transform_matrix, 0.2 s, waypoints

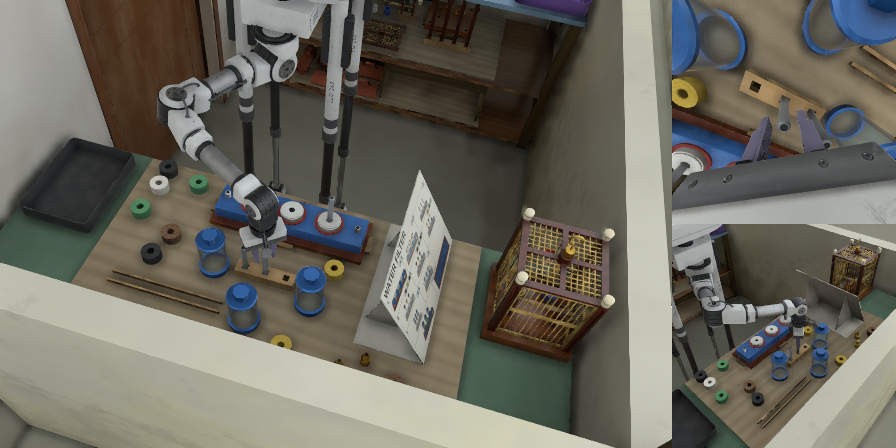R 756 157 126, 0 1 -100, 65 -76 -1, 36. Base. Camera 1562 504 1446, -59 -12 -80, -29 96 7
matrix: 0.761 0.648 -0.002 0.756 0.648 -0.761 0.007 0.157 0.003 -0.006 -1.000 0.126; gripper: 0.036
base: 0.000 0.000 0.000

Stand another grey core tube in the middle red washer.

matrix: 0.762 0.648 0.000 0.756 0.648 -0.762 0.007 0.158 0.005 -0.005 -1.000 0.112
